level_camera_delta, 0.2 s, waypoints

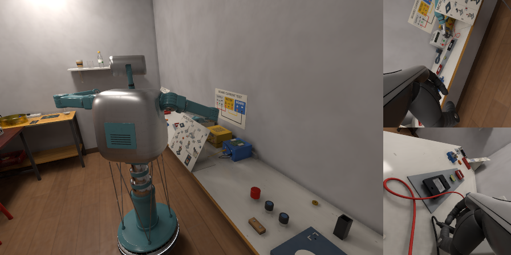R -7 673 1545, 16 98 13, -40 -5 92, 1, tips 18 34 106, 19 56 108, 6 45 63. L -709 445 1581, -5 94 33, -99 0 -15, 9, tips 18 -30 106, 18 -64 108, 6 -44 74. Base. Camera 698, -1 36 93, 100 4 0

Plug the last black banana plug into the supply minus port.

R500500500500500500499t500503499i501496498m500500500 L500500500500500500501t500500500i500500500m500500500 B500500500
